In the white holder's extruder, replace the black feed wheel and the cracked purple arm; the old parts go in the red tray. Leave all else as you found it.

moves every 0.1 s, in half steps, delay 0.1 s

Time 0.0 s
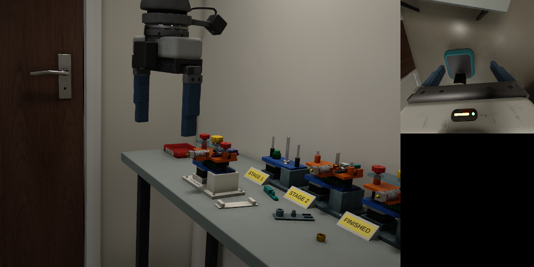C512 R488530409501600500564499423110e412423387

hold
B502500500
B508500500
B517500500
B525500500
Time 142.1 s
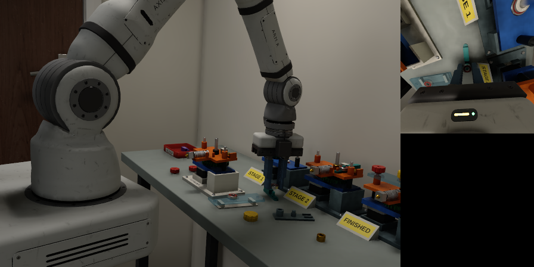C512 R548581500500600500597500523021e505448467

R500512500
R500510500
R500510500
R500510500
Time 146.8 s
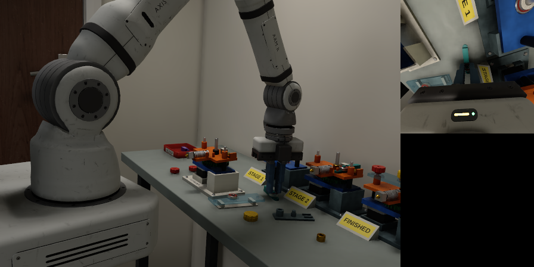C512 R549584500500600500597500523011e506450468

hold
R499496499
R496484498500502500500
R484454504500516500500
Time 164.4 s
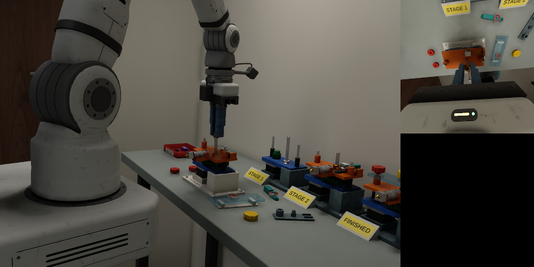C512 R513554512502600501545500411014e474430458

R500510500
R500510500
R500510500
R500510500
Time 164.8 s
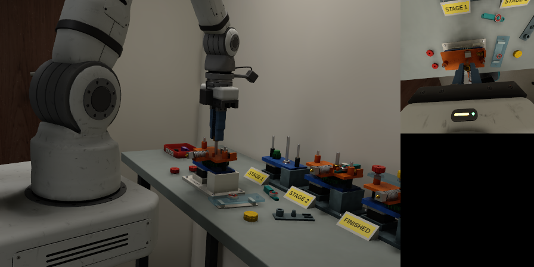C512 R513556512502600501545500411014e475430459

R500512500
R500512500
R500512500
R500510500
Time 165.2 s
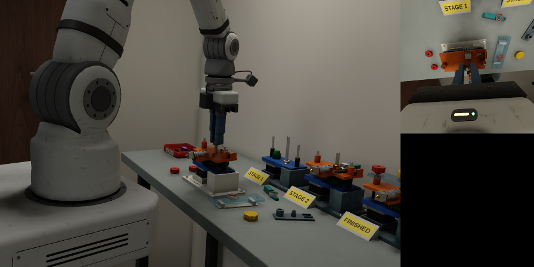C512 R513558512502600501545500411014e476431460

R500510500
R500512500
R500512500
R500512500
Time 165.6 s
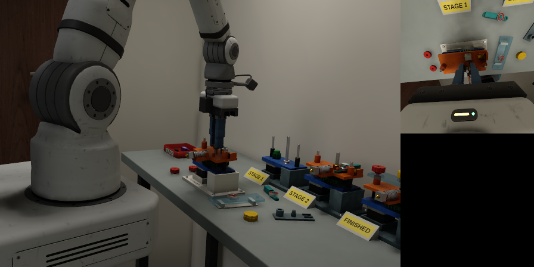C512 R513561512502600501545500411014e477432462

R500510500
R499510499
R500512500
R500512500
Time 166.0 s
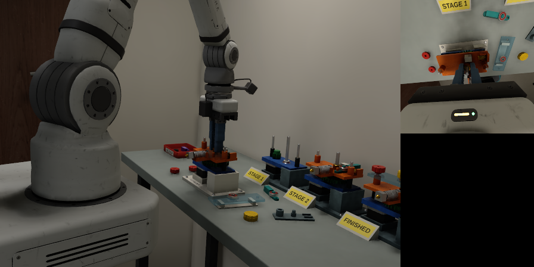C512 R513563512502600501545500411014e478433463

R500510500
R500500500
hold
hold
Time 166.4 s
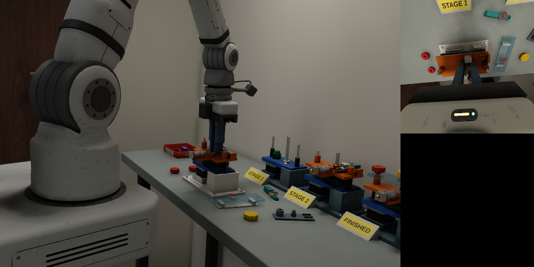C512 R513564512502600501545500411014e478433464

hold
hold
hold
R500500500500500500512
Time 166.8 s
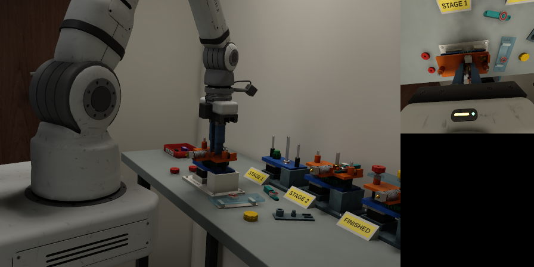C512 R513564512502600501545500411014e478433464

hold
hold
hold
R499498499
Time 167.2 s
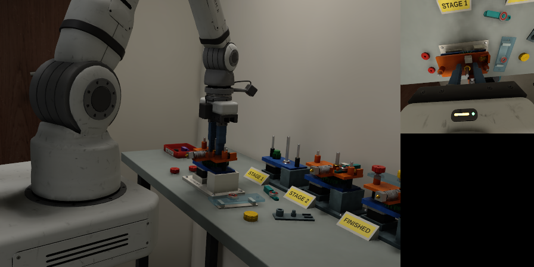C512 R513564512502600501545500411026e478433464

R499480499
R501456499
R511430500501488501500
R526416498499470501500
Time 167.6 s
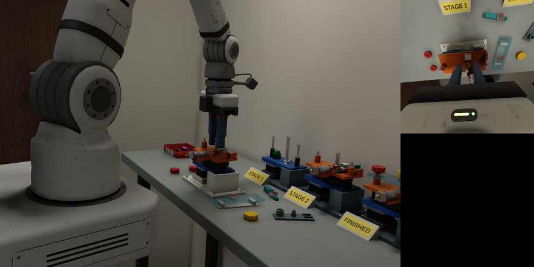C512 R513558512502600501546500411026e476432461

R550454497499442501500
R574520494500416500500
R588572494499404501500
R588590494499402501500
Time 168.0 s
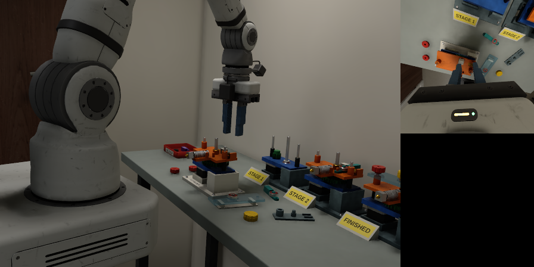C512 R525554511501600501581500442026e478431458

R579592494500406500500
R575592492501410499500
R561584495501428499500
R544568497500448500500
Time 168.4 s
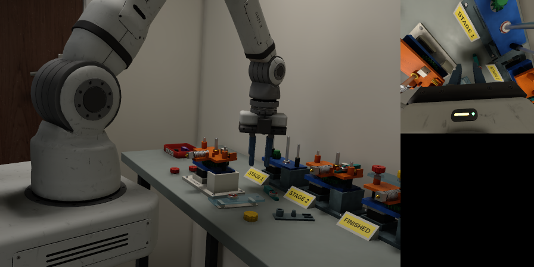C512 R542573510500600500600500504026e495442468

R524542499500470500500
R510518499
hold
hold
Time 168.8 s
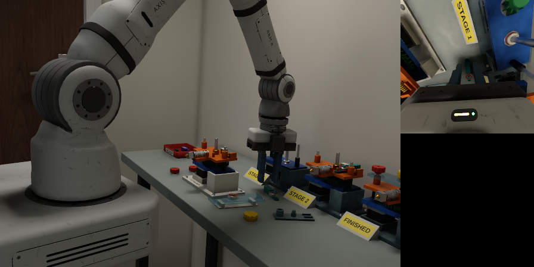C512 R546580509500600500597500523026e503449471

R500516500500500497500
R499532501500498497500
R499530501500498500500
R500516500
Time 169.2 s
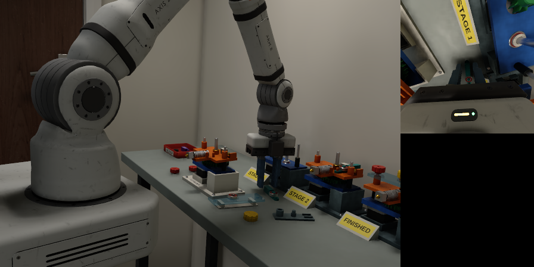C512 R546585510501600500597499524026e504451473

R500504500
R500502500
R500500500500500500474
hold
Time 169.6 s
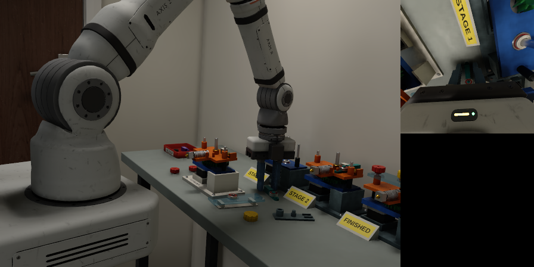C512 R546586510500600500597499524026e505452473

hold
hold
hold
hold
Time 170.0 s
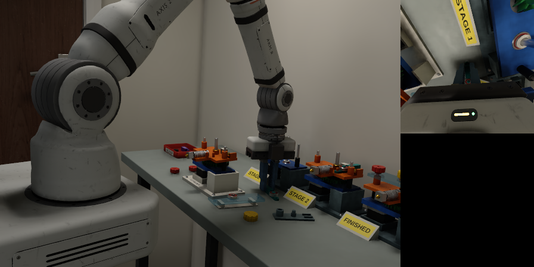C512 R546586510500600500597499524011e505452473

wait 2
R496476501500508500500
R490454501500516500500
R482440501500528500500
R477446502500536500500
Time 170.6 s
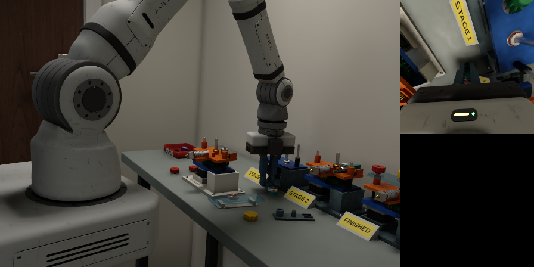C512 R546581510501600500598499518011e503449472

R484466504500526500500
R493488501500510500500
hold
hold
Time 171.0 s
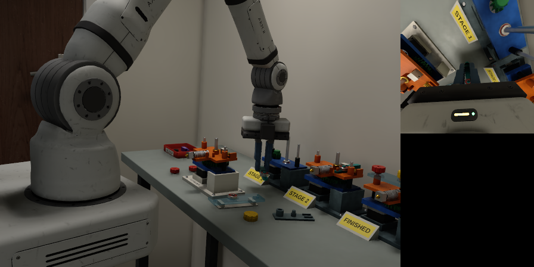C512 R542574510501600501600499501011e498445469

R493484501500512500500
R484464501500528497500
R467432503500554497500
R453410506501576499500
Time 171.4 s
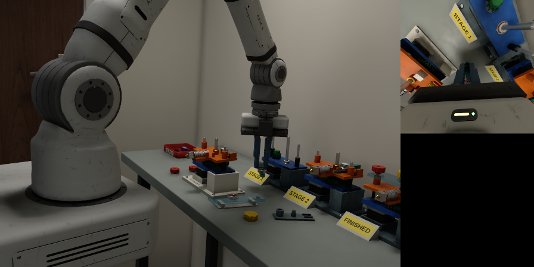C512 R541571510501600501600499491011e495442468

R446402507503588500500
R445414506503590500500
R447458506503586500500
R455508507503576500500
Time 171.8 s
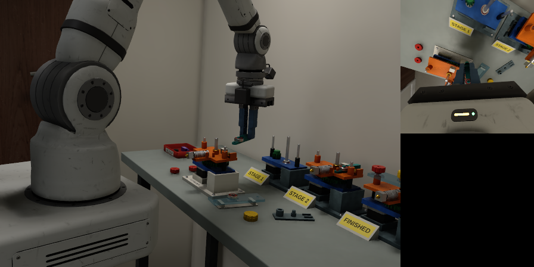C512 R530552511503600502577499437011e481432459

R474542505501548499500
R490550501500520500500
R497534500
R500512500
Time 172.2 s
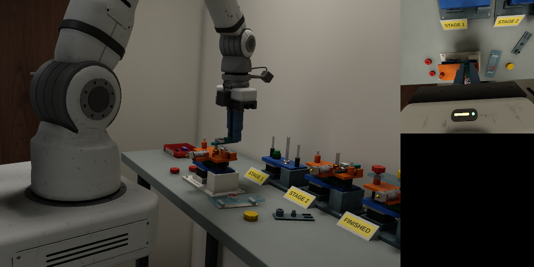C512 R524557512504600502549499413011e480433461

hold
hold
hold
R500504500501500499500
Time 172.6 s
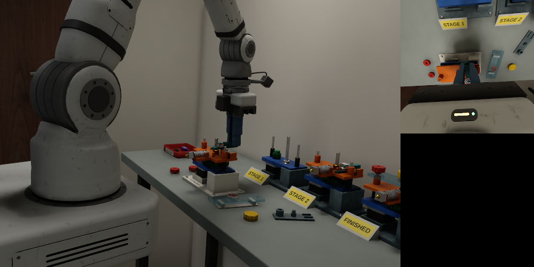C512 R524559512504600502549500413011e481433462

R503508500
R503512500
R503512500
R500512500
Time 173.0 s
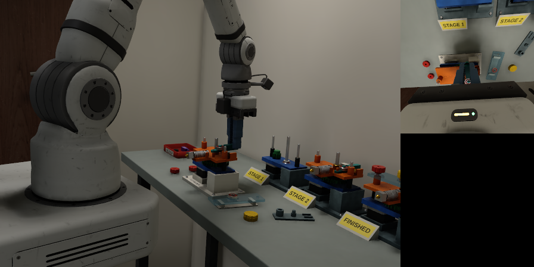C512 R524561512504600502549500413011e481434462

R500512500
R500512500
R500510500
R500510500
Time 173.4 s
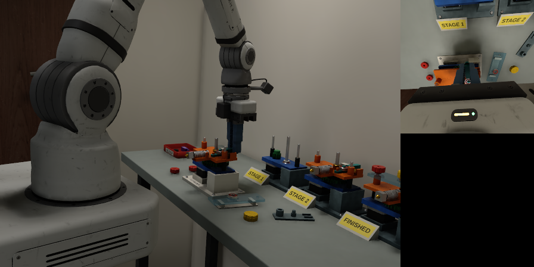C512 R524563512504600502549500413011e483435464

R500510500
R500500500
hold
hold
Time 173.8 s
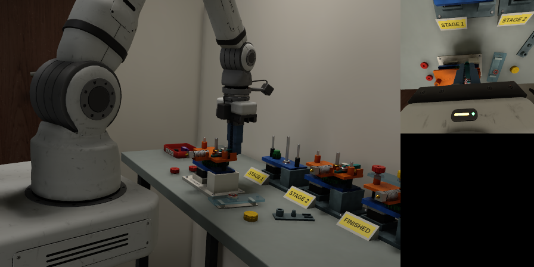C512 R525564513504600502549500413011e483435464

hold
hold
hold
R500498497500502500500
R500498497500504500511
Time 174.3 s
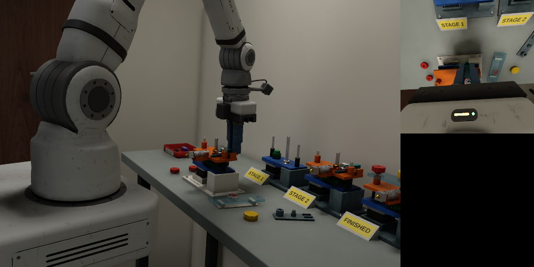C512 R524564512504600502549500413011e483435464

R500500497500504500500
hold
R500500500
R500496500
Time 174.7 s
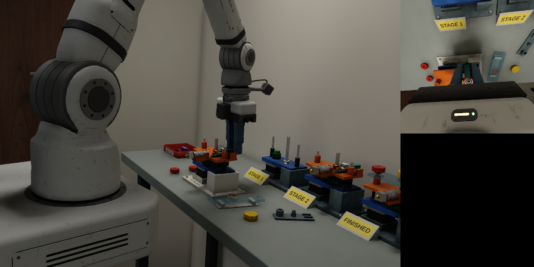C512 R524564512504600502547500412022e483435464

R500478497
R500458489500502500500
R504446463500506500500
R507448435500510503532
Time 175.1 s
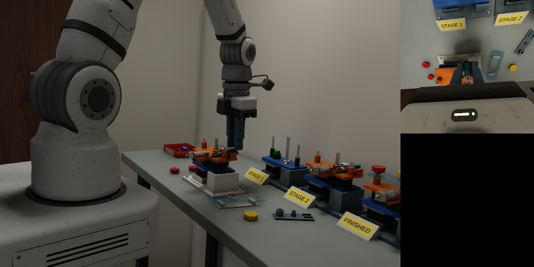C512 R525559511504600502547500412022e481433461

R509472414498514504500
R508504407497516506500
R506550425498512504500
R506582448497508503500
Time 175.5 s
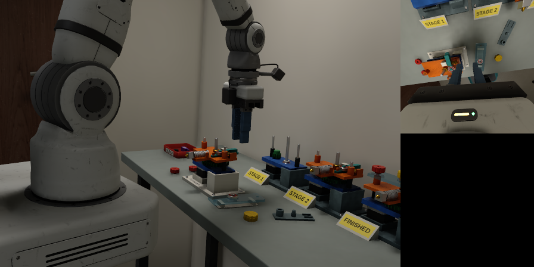C512 R526554495502600501538500408031e478429450

R504596463497506503500
R502592470499506501500
R499576476
R500556486
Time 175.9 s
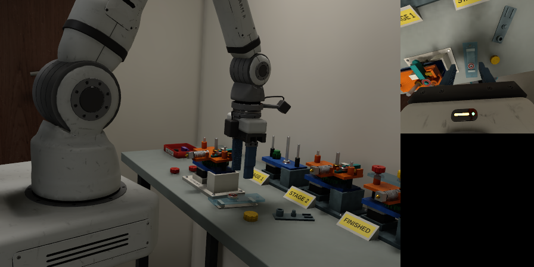C512 R527572486500600500533500406054e489434456

R502532493
hold
hold
hold
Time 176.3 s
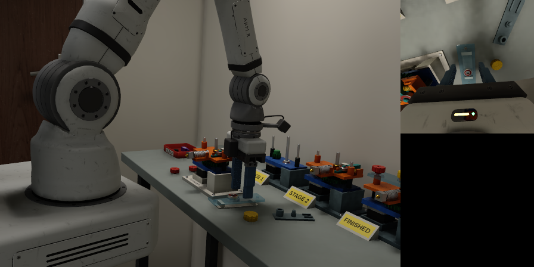C512 R528580484500600500533500406054e495438459

R499510501
R499520501
R500524500
R500522500
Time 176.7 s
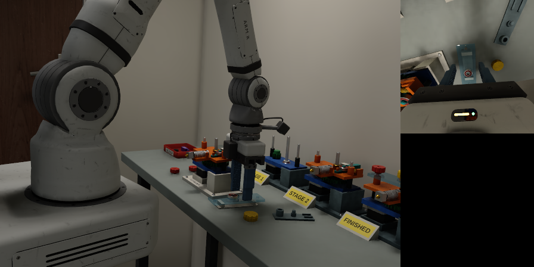C512 R527582484500600500533500406054e496439460

R500518500500502500500
R500512500
hold
hold
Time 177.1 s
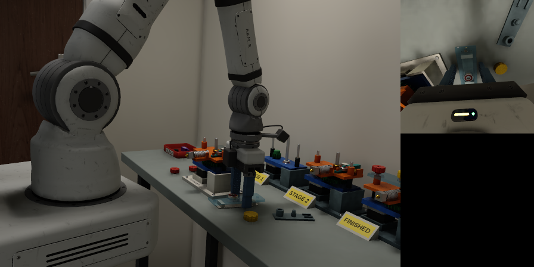C512 R528586484500600500532500405054e499442462

R500500500500500500460
R500500500500500500460
R500500500500500500460
R500498500500500500460
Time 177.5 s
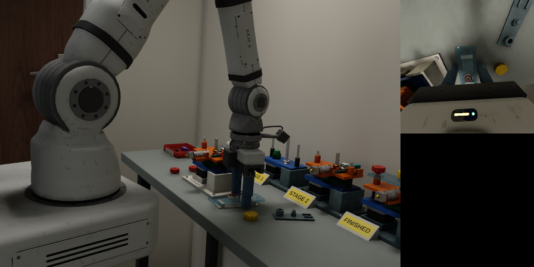C512 R528586484500600500532500405043e499442462

R500498500500500500490
R500500500500500500490
R500500500500500500490
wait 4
R499476501500496500500
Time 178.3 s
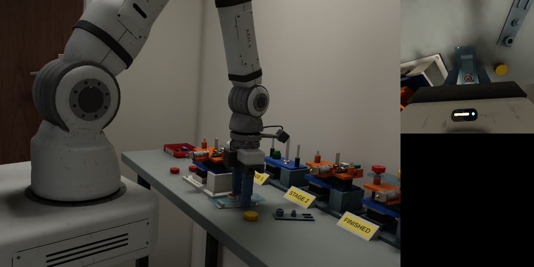C512 R528586484500600500532500405041e499442462

R497454506500492500500
R494440508500486500500
R494444511500482500500
R495464510
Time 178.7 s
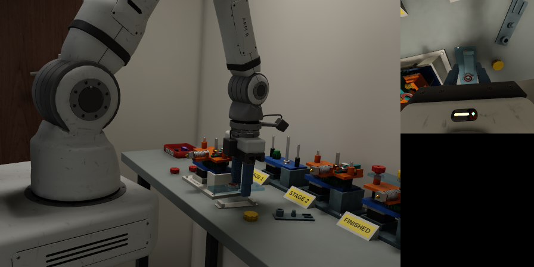C512 R527578485500600500537500407041e493437459

R497486503500494500500
R500500500
hold
R499498501
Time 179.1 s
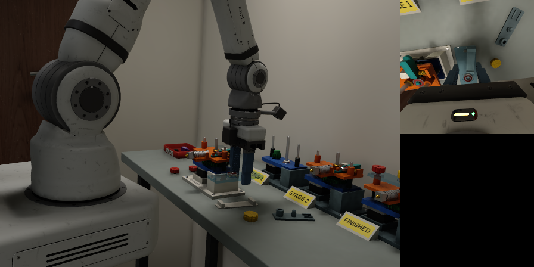C512 R526574486500600500543500410041e490435457

R498484504500496500500
R495464510499488501500
R491432517500474500500
R488408525500462500500
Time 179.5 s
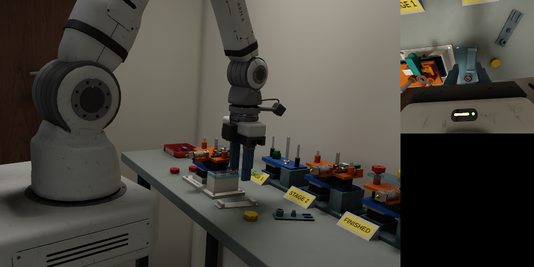C512 R526570487500600500547500412041e487433455

R482402533501450501500
R478416540500438503500
R476452550500424500500
R472488557500414500500
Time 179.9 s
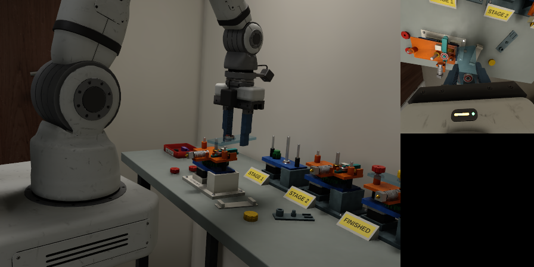C512 R522551494500600500574500433041e475427448

R470508561501410501500
R470510561501408501500
R469510560501410501500
R470512556501414501500
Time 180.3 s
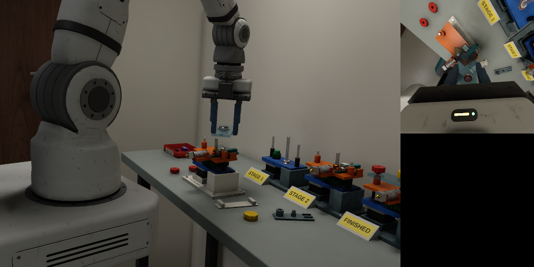C512 R516551506500600500600500492041e474428454

R477516546501430501500
R484518532500448500500
R490512518500472500500
hold
